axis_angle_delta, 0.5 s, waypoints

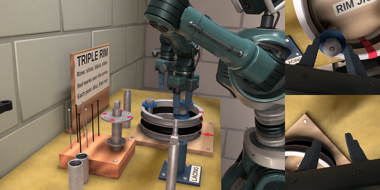R 378 -174 143, 0 0 -100, -42 -91 0, 49. L 270 82 135, -2 1 -100, -55 -83 0, 48. Base. Camera 176 1013 456, 24 -93 -29, -96 -26 4

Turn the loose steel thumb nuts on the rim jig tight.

right position: 0.0 0.0 0.0
left position: 0.0 0.0 0.0; rotation: 0.02 0.00 1.00 49.5
base: 0.0 0.0 0.0
